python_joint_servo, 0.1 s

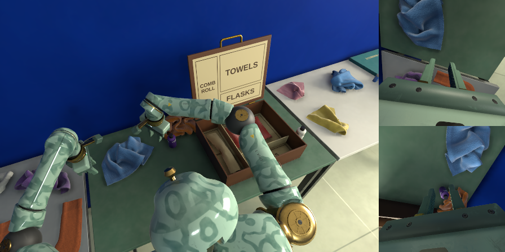R joints 122 8 -100 68 -105 97 -95, 605 -2 220, 18 9 -98, 80 57 20, 33. L joints 93 45 -57 94 134 -137 9, 565 262 207, 14 -9 -99, -99 -5 -13, 32. Torso joints 233. Base. Camera 17 48 924, 62 -22 -75, -38 -93 -5
right.servo_j([2.132, 0.131, -1.747, 1.188, -1.830, 1.688, -1.665])
right.gripper.move(0.033)
left.servo_j([1.624, 0.789, -0.993, 1.646, 2.339, -2.388, 0.157])
left.gripper.move(0.032)
torso.move(0.233)
base.move(0.000, 0.000, 0.000)

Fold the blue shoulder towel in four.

right.servo_j([2.173, 0.142, -1.769, 1.224, -1.797, 1.667, -1.638])
left.servo_j([1.736, 0.837, -1.128, 1.672, 2.336, -2.266, 0.096])
torso.move(0.211)
